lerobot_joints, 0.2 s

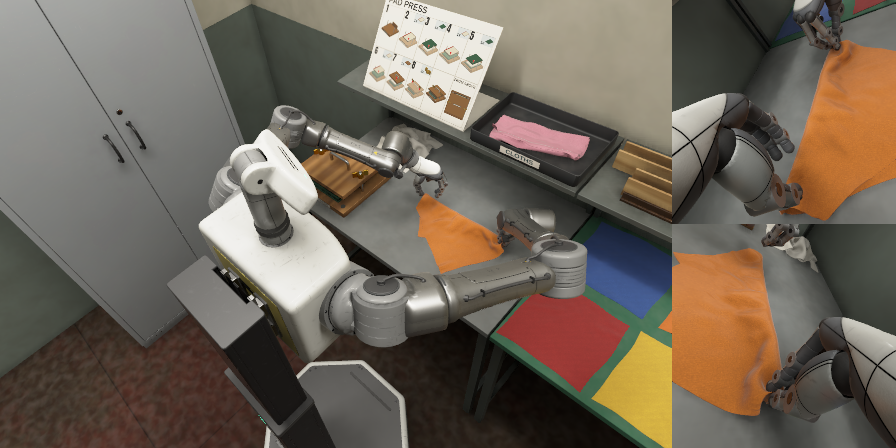R joints 71 43 -98 78 100 -21 -18, 717 -153 817, -1 0 -100, 52 85 0, 0, tips 17 41 135, 27 52 135, 6 51 134, -11 46 60. L joints 63 48 -85 93 59 -32 24, 698 132 865, -1 0 -100, -68 73 1, 36, tips 14 -25 134, 26 -77 136, 7 -77 135, -11 -43 72. Torso joints 793. Base. Camera -182 -551 2050, 37 53 -76, 71 -69 -14
{"right_j1.pos": 70.7, "right_j2.pos": 42.7, "right_j3.pos": -97.9, "right_j4.pos": 77.8, "right_j5.pos": 99.9, "right_j6.pos": -20.8, "right_j7.pos": -18.1, "right_grip.pos": 0, "right_thumb_x.pos": 16.9, "right_thumb_y.pos": 41.0, "right_thumb_z.pos": 134.9, "right_index_x.pos": 26.6, "right_index_y.pos": 52.4, "right_index_z.pos": 135.2, "right_middle_x.pos": 6.0, "right_middle_y.pos": 51.0, "right_middle_z.pos": 134.4, "right_ring_x.pos": -10.7, "right_ring_y.pos": 46.1, "right_ring_z.pos": 60.4, "left_j1.pos": 62.6, "left_j2.pos": 47.7, "left_j3.pos": -84.7, "left_j4.pos": 92.5, "left_j5.pos": 59.3, "left_j6.pos": -32.1, "left_j7.pos": 23.7, "left_grip.pos": 34, "left_thumb_x.pos": 14.4, "left_thumb_y.pos": -24.9, "left_thumb_z.pos": 134.0, "left_index_x.pos": 25.8, "left_index_y.pos": -76.6, "left_index_z.pos": 135.6, "left_middle_x.pos": 6.6, "left_middle_y.pos": -77.0, "left_middle_z.pos": 135.2, "left_ring_x.pos": -11.0, "left_ring_y.pos": -43.1, "left_ring_z.pos": 71.6, "t1.pos": 793.0, "forward.pos": 0.0, "left.pos": 0.0, "turn_left.pos": 0.0}

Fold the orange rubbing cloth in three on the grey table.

{"right_j1.pos": 70.7, "right_j2.pos": 42.7, "right_j3.pos": -97.9, "right_j4.pos": 77.8, "right_j5.pos": 99.9, "right_j6.pos": -20.8, "right_j7.pos": -18.1, "right_grip.pos": 0, "right_thumb_x.pos": 18.9, "right_thumb_y.pos": 63.0, "right_thumb_z.pos": 125.9, "right_index_x.pos": 22.3, "right_index_y.pos": 42.3, "right_index_z.pos": 131.3, "right_middle_x.pos": 5.8, "right_middle_y.pos": 44.3, "right_middle_z.pos": 130.2, "right_ring_x.pos": -10.6, "right_ring_y.pos": 45.4, "right_ring_z.pos": 61.0, "left_j1.pos": 57.8, "left_j2.pos": 47.0, "left_j3.pos": -80.3, "left_j4.pos": 97.6, "left_j5.pos": 44.3, "left_j6.pos": -40.0, "left_j7.pos": 41.0, "left_grip.pos": 35, "left_thumb_x.pos": 14.4, "left_thumb_y.pos": -24.5, "left_thumb_z.pos": 134.1, "left_index_x.pos": 25.7, "left_index_y.pos": -77.0, "left_index_z.pos": 135.2, "left_middle_x.pos": 6.3, "left_middle_y.pos": -77.4, "left_middle_z.pos": 135.2, "left_ring_x.pos": -11.0, "left_ring_y.pos": -43.0, "left_ring_z.pos": 70.9, "t1.pos": 792.9, "forward.pos": -0.1, "left.pos": 0.2, "turn_left.pos": 0.0}
